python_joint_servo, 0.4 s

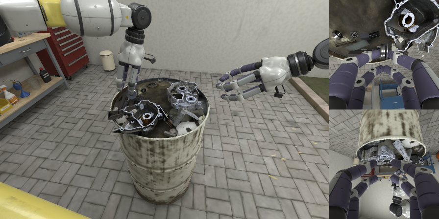R joints 92 43 -82 93 119 -52 -124, 802 -80 1065, 18 78 -60, -98 22 0, 45, tips 30 -35 234, 29 36 235, -29 35 235, -29 -35 234. L joints 119 33 -118 81 -67 101 -125, 729 406 1014, -21 23 -95, -95 -28 14, 16, tips 29 20 234, 29 -22 234, -29 -11 235, -29 8 236. Torso joints 560. Camera 152 25 1434, 73 22 -65, 28 -96 0
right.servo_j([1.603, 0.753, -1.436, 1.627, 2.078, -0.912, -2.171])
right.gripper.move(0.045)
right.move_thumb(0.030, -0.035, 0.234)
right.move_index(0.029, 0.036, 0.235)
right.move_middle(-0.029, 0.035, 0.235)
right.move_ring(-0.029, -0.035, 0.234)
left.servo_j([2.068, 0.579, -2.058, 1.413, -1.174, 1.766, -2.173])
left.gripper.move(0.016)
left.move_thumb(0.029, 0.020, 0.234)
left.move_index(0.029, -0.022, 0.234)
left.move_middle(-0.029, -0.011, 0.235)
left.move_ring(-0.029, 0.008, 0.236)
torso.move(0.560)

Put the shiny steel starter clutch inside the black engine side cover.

right.servo_j([1.603, 0.753, -1.436, 1.628, 2.077, -0.912, -2.170])
right.move_thumb(0.030, -0.035, 0.235)
right.move_ring(-0.029, -0.034, 0.234)
left.servo_j([2.093, 0.548, -2.042, 1.546, -1.120, 1.765, -2.036])
left.gripper.move(0.001)
left.move_thumb(0.029, -0.003, 0.224)
left.move_index(0.029, 0.012, 0.219)
left.move_middle(-0.029, 0.024, 0.216)
left.move_ring(-0.029, -0.028, 0.216)
